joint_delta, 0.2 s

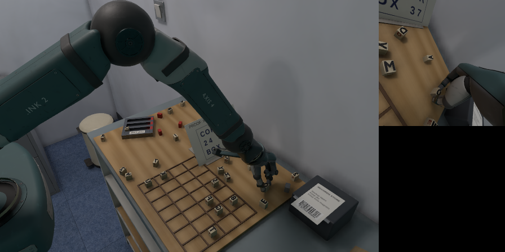R joints 12 57 91 -4 -29, 674 -135 36, -2 -30 -95, 98 19 -8, 9, tips 15 29 125, 16 61 126, 7 44 72. Torso joints 717. Base. Camera 207 -482 655, 43 69 -58, 82 -57 -6

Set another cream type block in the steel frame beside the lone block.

R495498521455399491t500503499i501498499m500500500 B500500500
